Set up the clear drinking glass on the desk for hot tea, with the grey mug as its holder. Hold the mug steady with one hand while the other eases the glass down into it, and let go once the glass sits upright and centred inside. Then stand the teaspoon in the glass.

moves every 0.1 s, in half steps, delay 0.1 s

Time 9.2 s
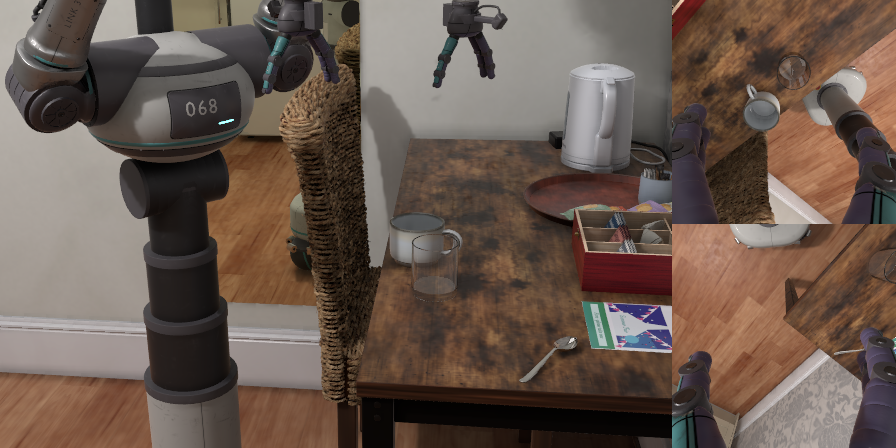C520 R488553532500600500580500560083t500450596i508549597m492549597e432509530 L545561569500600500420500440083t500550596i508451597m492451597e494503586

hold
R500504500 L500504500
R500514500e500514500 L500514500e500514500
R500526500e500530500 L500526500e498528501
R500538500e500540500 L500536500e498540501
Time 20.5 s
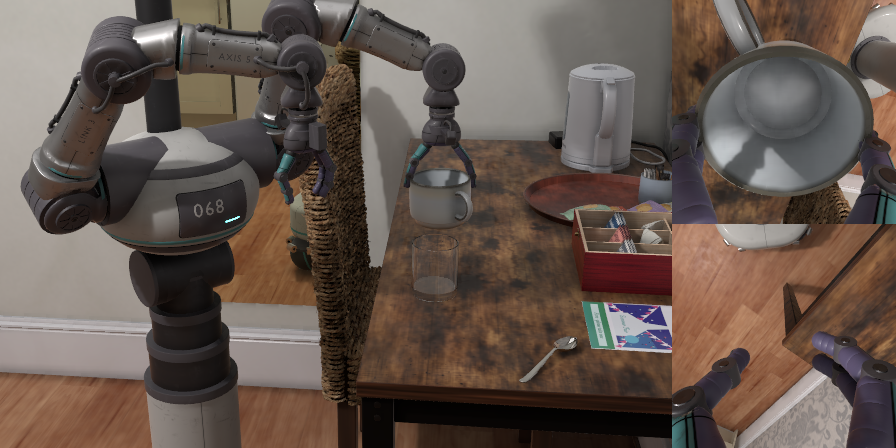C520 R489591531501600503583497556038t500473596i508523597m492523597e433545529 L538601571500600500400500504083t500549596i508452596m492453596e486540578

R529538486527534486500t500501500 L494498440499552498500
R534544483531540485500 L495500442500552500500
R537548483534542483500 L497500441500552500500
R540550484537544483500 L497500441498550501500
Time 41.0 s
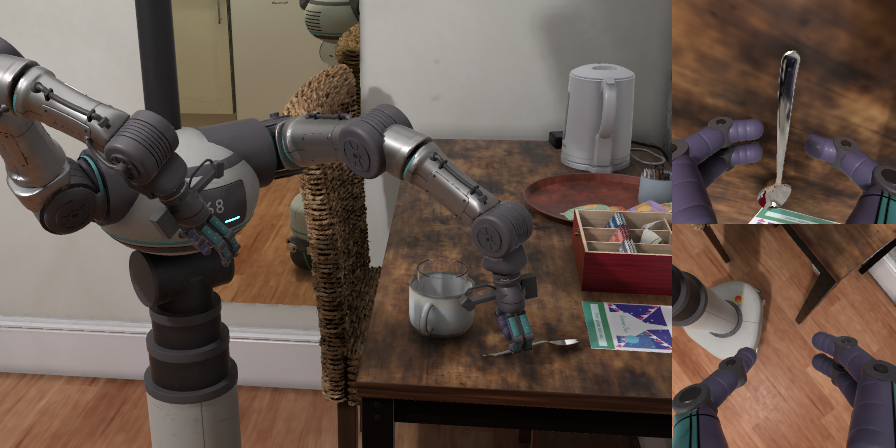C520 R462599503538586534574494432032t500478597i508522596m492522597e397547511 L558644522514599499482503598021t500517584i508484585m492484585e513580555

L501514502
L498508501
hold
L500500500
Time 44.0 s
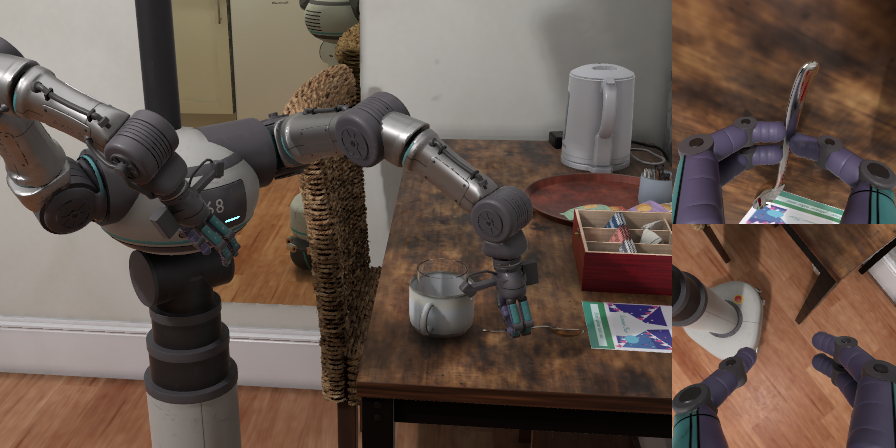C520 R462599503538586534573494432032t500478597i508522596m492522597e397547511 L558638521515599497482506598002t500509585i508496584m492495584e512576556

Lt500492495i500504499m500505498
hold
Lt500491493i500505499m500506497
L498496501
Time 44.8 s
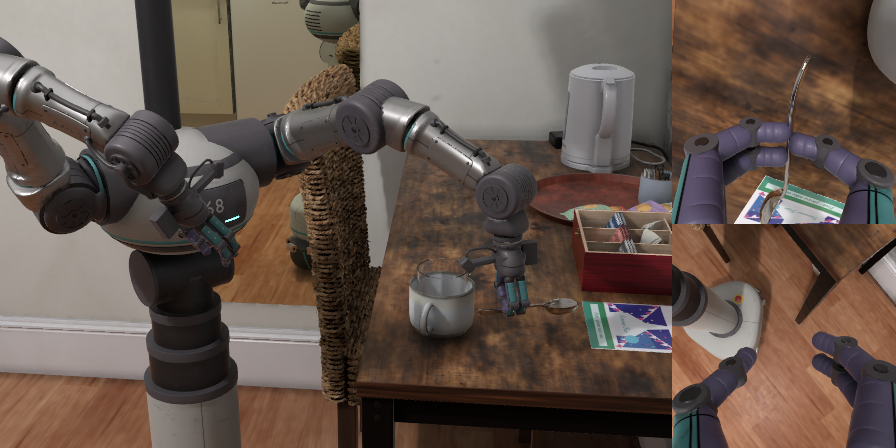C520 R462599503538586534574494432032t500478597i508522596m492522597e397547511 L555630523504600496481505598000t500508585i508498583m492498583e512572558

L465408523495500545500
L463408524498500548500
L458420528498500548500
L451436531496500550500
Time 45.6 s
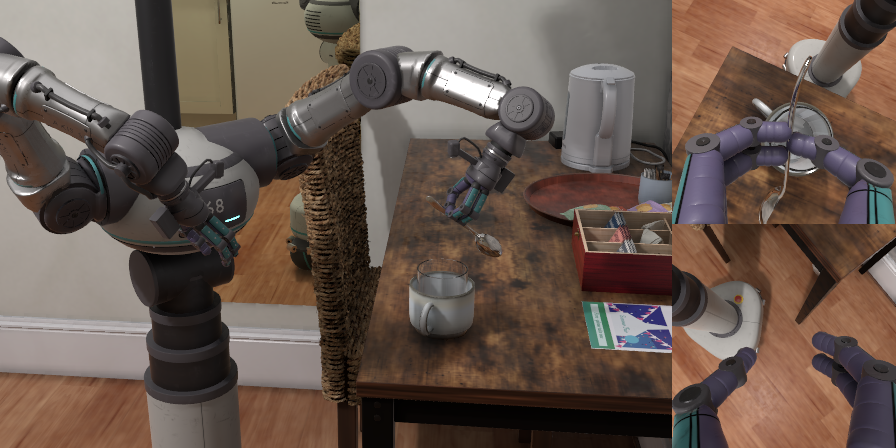C520 R462599503538586534574494432032t500478597i508522596m492522597e397547511 L535601535438578491480495598000t500507585i508498584m492498583e518561572

L461486525499500533500t500488488i500505498m500505499
L474490516500500520500
L486494508500500510500
hold
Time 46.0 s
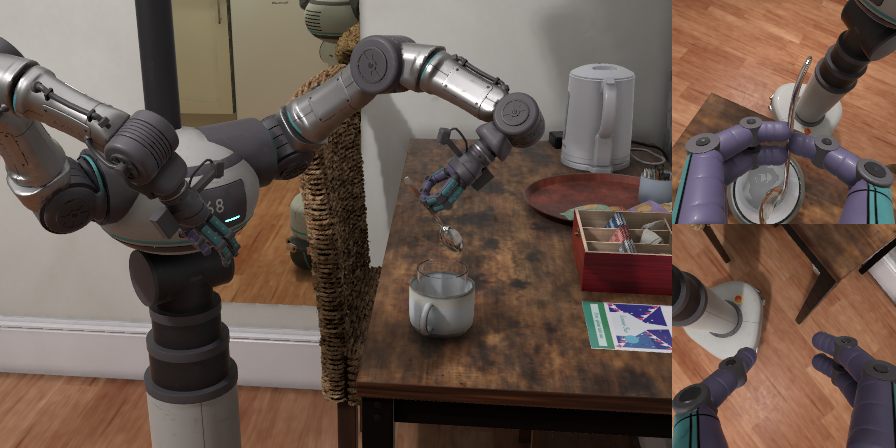C520 R462599503538586534574494432032t500478597i508522596m492522597e397547511 L527598540423564491481492598000t500507585i508498584m492498584e518557578

hold
hold
L500520500499502506500e506512491
L500540500495504511500e513524488
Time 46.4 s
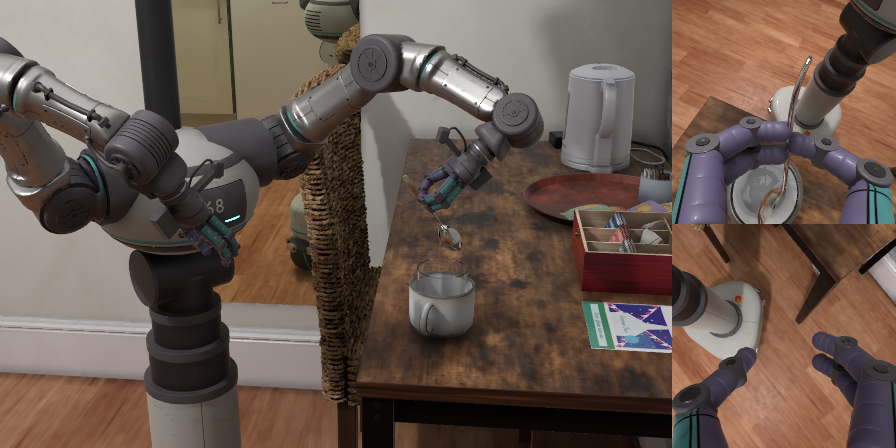C520 R462599503538586534574494432032t500478597i508522596m492522597e397547511 L527599540423563491482492598000t500507585i508498584m492498584e518557578

L501552502495504511500
L501556502497502507500
L500556500500500503500t500488487i500505499
L500554500
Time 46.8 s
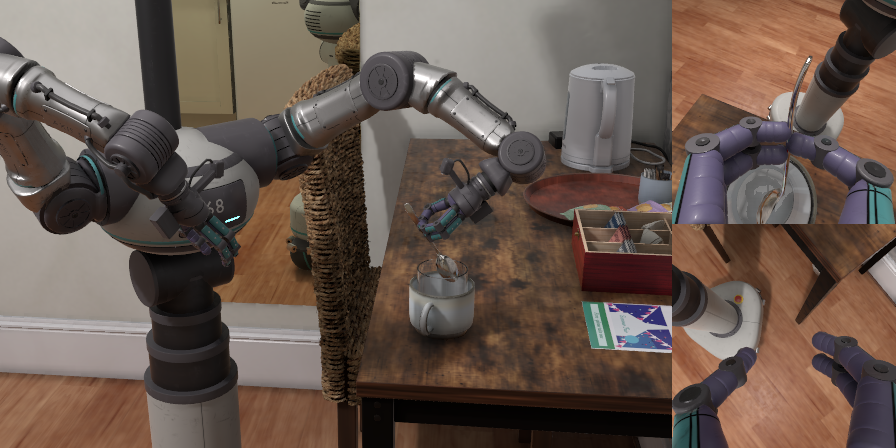C520 R462599503538586534574494432032t500478597i508522596m492522597e397547511 L527610540418557491484493599000t500507585i508498584m492498584e521563576

L500542500
L500528500
L500520500i500507496m500507496
L500516500
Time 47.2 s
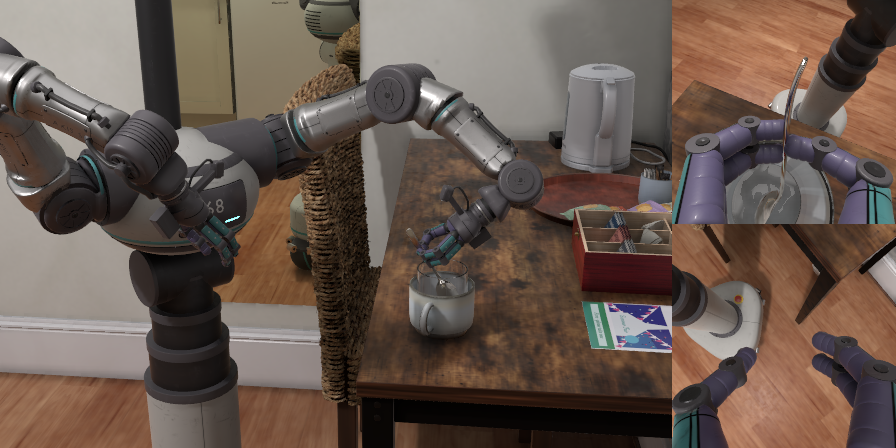C520 R462599503538586534573494432032t500478597i508522596m492522597e397547511 L527618540418557491484493598000t500505582i508497586m492497585e523567574

L500510500t500490491
hold
hold
hold
Lt500495496i500504498m500504498
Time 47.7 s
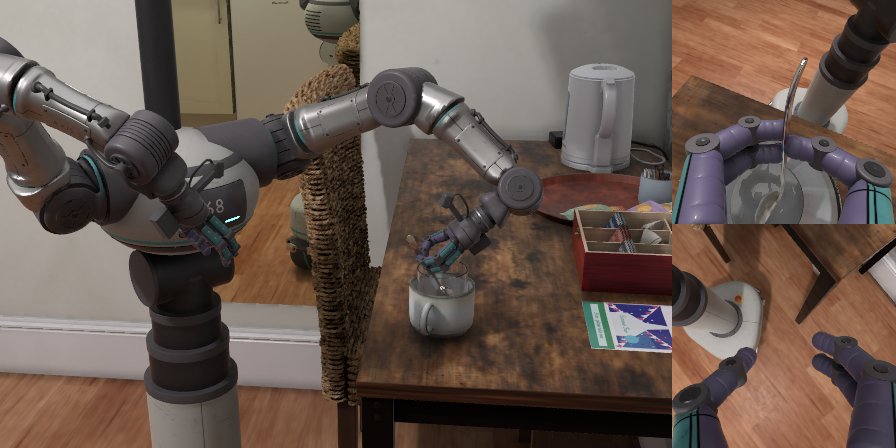C520 R462599503538586534574494432032t500478597i508522596m492522597e397547511 L527620540418557491484493598000t500505582i508497586m492497585e524569574

Lt500500499i500501500m500501500
Lt500501500i500499500m500499500
hold
Lt500500499i500499499m500499499
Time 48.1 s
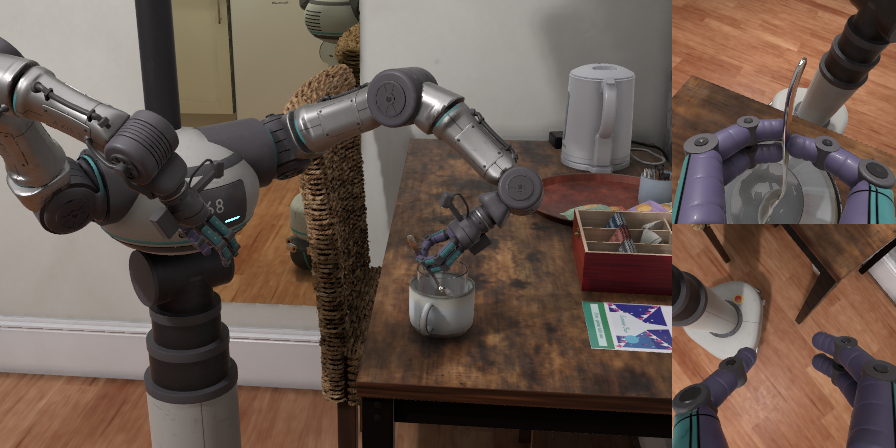C520 R462599503538586534573494432032t500478597i508522596m492522597e397547511 L527620540418557491484493598000t500507583i508496586m492496586e524569574

Lt500501499i500499499m500499499
Lt500505499i500495499m500495499
Lt500510502i500490499m500491500
Lt500511501i500488499m500489500
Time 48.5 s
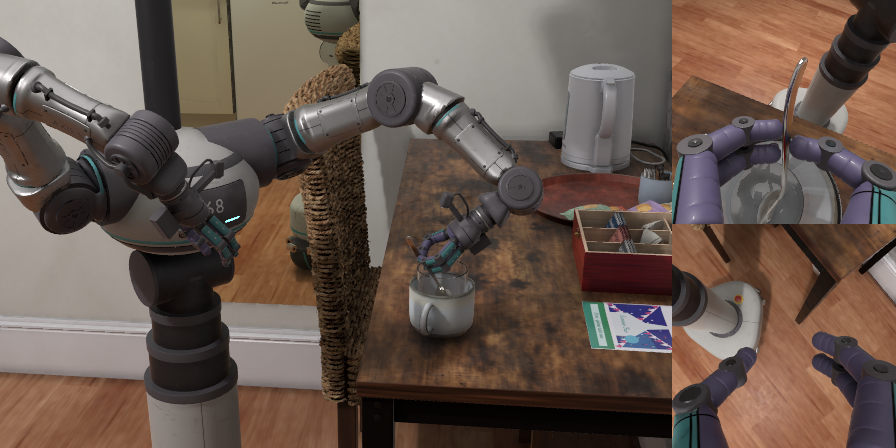C520 R462599503538586534574494432032t500478597i508522596m492522597e397547511 L527620540418557491484493598006t500510582i508493585m492493585e524569574

Lt500509502i500490500m500490500
Lt500504501i500494500
hold
hold
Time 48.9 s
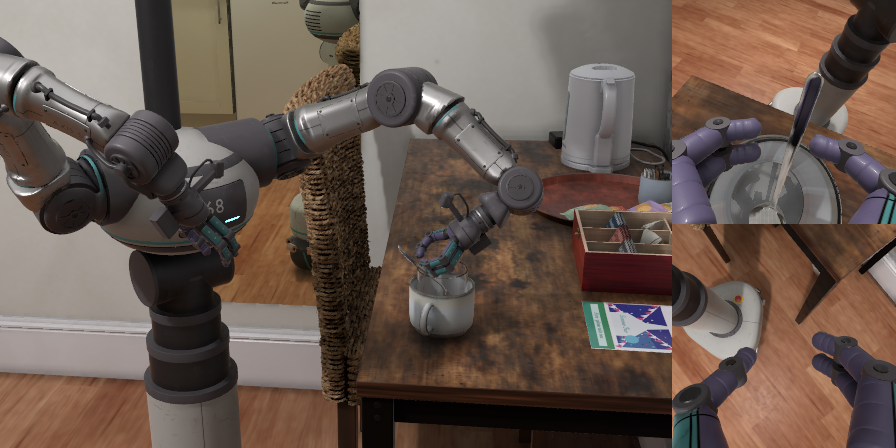C520 R462599503538586534574494432032t500478597i508522596m492522597e397547511 L527620540418557491484493598026t500519584i508482585m492482585e524569574

hold
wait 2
L511486502t500502500i500497500m500498500
L525472504t500506501i500494500m500494500
L528458505t500509500i500491500m500491500
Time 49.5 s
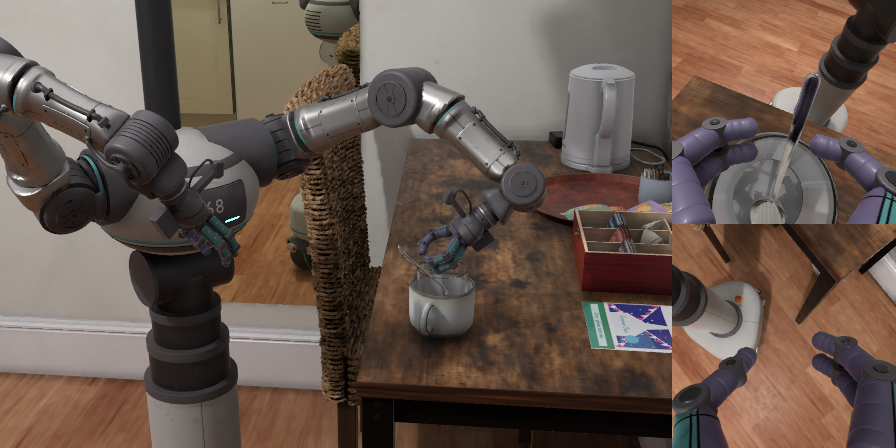C520 R462599503538586534573494432032t500478597i508522596m492522597e397547511 L529618540418557491484493598028t500520584i508481585m492481585e524569574

L522446504t500510501i500491502m500490502
L508430501m500493502
L497418500i500496501
L493418500
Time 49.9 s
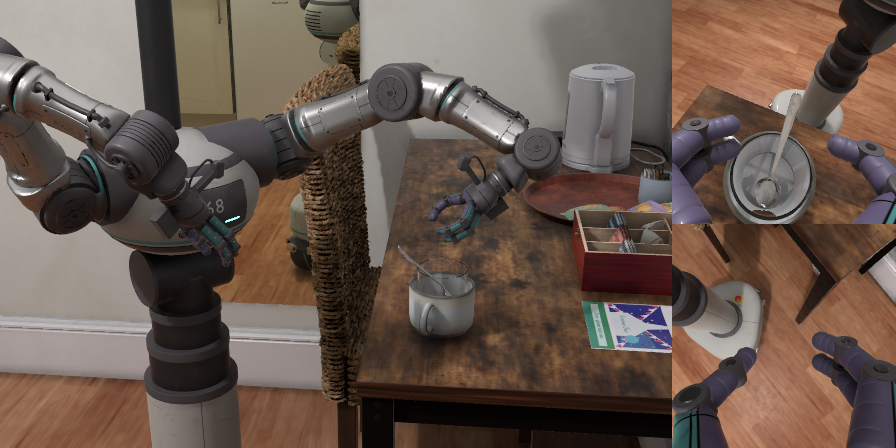C520 R462599503538586534574494432032t500478597i508522596m492522597e397547511 L532605541418557491484493598048t500530585i508471587m492471586e524567576

L493428500e498482518
L494446499e514496527
L497464500e518506529
L500480500e513508518
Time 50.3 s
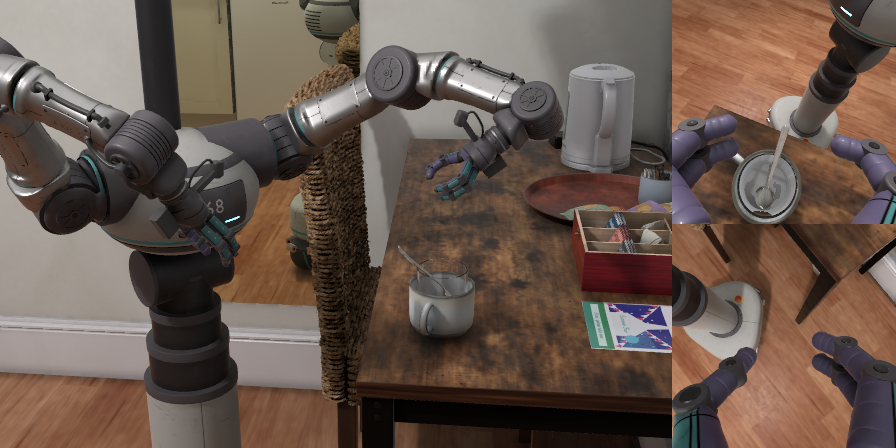C520 R462599503538586534573494432032t500478597i508522596m492522597e397547511 L531591541418557491484493598050t500531585i508470587m492470587e524563580

hold
hold
hold
hold
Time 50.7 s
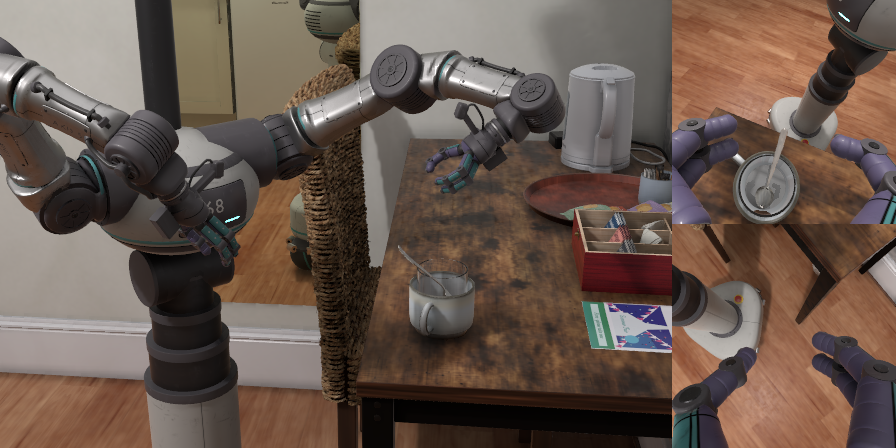C520 R462599503538586534574494432032t500478597i508522596m492522597e397547511 L531590540418557491484493598050t500531586i508470587m492470587e525564582

hold
hold
hold
hold
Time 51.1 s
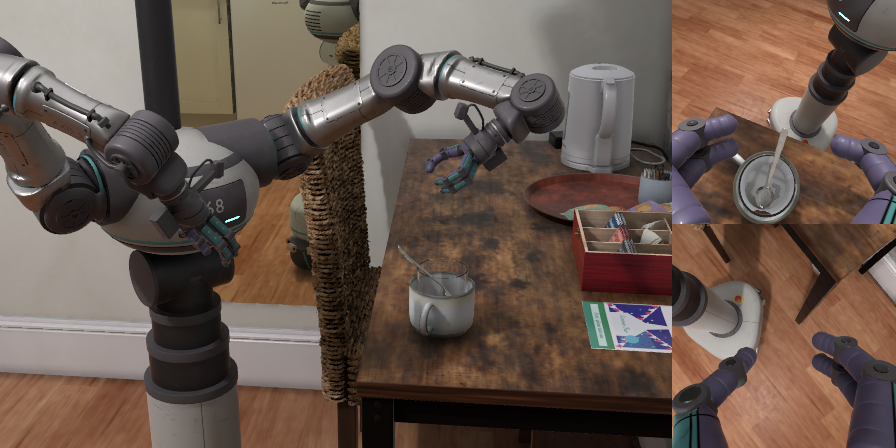C520 R462599503538586534574494432032t500478597i508522596m492522597e397547511 L531590540418557491484493598050t500531586i508470587m492470587e525564582

hold
hold
hold
hold
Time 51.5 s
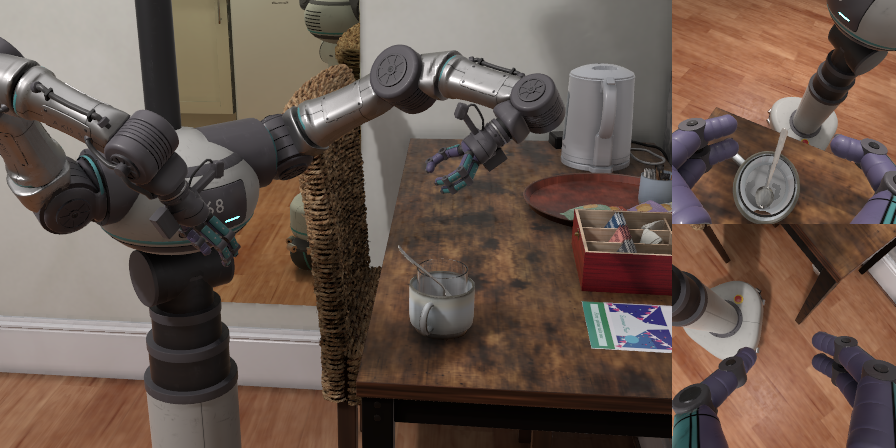C520 R462599503538586534574494432032t500478597i508522596m492522597e397547511 L531590540418557491484493598050t500531586i508470587m492470587e525564582

done
